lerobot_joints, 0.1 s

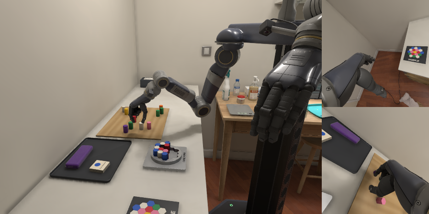R joints 64 26 -45 106 0 -92 32, 448 -434 97, 0 0 -100, 66 -75 0, 19, tips 15 23 124, 15 70 126, 6 44 74, -10 40 66, -21 39 60. L joints 44 88 -52 89 62 -98 33, 559 240 353, 0 0 -100, -100 0 0, 96, tips 15 12 123, 21 -106 124, 4 -106 125, -13 -107 122, -28 -104 102. Torso joints 601. Base. Camera 957 401 522, -58 -74 -34, -79 62 -1
{"right_j1.pos": 64.1, "right_j2.pos": 26.3, "right_j3.pos": -44.9, "right_j4.pos": 105.7, "right_j5.pos": -0.1, "right_j6.pos": -92.2, "right_j7.pos": 31.8, "right_grip.pos": 20, "right_thumb_x.pos": 15.1, "right_thumb_y.pos": 23.2, "right_thumb_z.pos": 124.2, "right_index_x.pos": 15.4, "right_index_y.pos": 70.3, "right_index_z.pos": 125.6, "right_middle_x.pos": 6.1, "right_middle_y.pos": 43.8, "right_middle_z.pos": 73.9, "right_ring_x.pos": -9.8, "right_ring_y.pos": 40.2, "right_ring_z.pos": 65.9, "right_little_x.pos": -21.2, "right_little_y.pos": 38.8, "right_little_z.pos": 59.9, "left_j1.pos": 44.3, "left_j2.pos": 87.6, "left_j3.pos": -52.1, "left_j4.pos": 89.3, "left_j5.pos": 62.0, "left_j6.pos": -98.1, "left_j7.pos": 32.9, "left_grip.pos": 100, "left_thumb_x.pos": 15.1, "left_thumb_y.pos": 12.0, "left_thumb_z.pos": 123.1, "left_index_x.pos": 21.1, "left_index_y.pos": -105.7, "left_index_z.pos": 124.2, "left_middle_x.pos": 4.0, "left_middle_y.pos": -106.2, "left_middle_z.pos": 125.3, "left_ring_x.pos": -12.5, "left_ring_y.pos": -106.9, "left_ring_z.pos": 121.5, "left_little_x.pos": -28.1, "left_little_y.pos": -104.4, "left_little_z.pos": 102.2, "t1.pos": 600.8, "forward.pos": 0.0, "left.pos": 0.0, "turn_left.pos": 0.0}

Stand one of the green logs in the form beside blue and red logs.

{"right_j1.pos": 66.6, "right_j2.pos": 29.1, "right_j3.pos": -42.1, "right_j4.pos": 101.0, "right_j5.pos": 0.5, "right_j6.pos": -90.5, "right_j7.pos": 31.9, "right_grip.pos": 20, "right_thumb_x.pos": 15.3, "right_thumb_y.pos": 23.3, "right_thumb_z.pos": 124.3, "right_index_x.pos": 15.3, "right_index_y.pos": 70.0, "right_index_z.pos": 125.5, "right_middle_x.pos": 6.3, "right_middle_y.pos": 43.8, "right_middle_z.pos": 73.8, "right_ring_x.pos": -9.9, "right_ring_y.pos": 40.2, "right_ring_z.pos": 65.0, "right_little_x.pos": -20.9, "right_little_y.pos": 38.7, "right_little_z.pos": 59.9, "left_j1.pos": 44.3, "left_j2.pos": 87.6, "left_j3.pos": -52.1, "left_j4.pos": 89.3, "left_j5.pos": 62.0, "left_j6.pos": -98.1, "left_j7.pos": 32.9, "left_grip.pos": 100, "left_thumb_x.pos": 15.1, "left_thumb_y.pos": 12.0, "left_thumb_z.pos": 123.1, "left_index_x.pos": 21.1, "left_index_y.pos": -105.7, "left_index_z.pos": 124.2, "left_middle_x.pos": 4.0, "left_middle_y.pos": -106.2, "left_middle_z.pos": 125.3, "left_ring_x.pos": -12.5, "left_ring_y.pos": -106.9, "left_ring_z.pos": 121.5, "left_little_x.pos": -28.1, "left_little_y.pos": -104.4, "left_little_z.pos": 102.2, "t1.pos": 600.8, "forward.pos": 0.0, "left.pos": 0.1, "turn_left.pos": 0.0}
